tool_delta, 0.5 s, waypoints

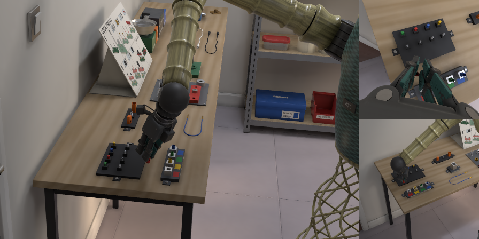R -58 878 1579, -32 90 29, 67 0 74, 12. Base. Camera 962, 2 44 90, 100 -5 0

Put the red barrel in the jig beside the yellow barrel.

R471523486518499462496 B501500500
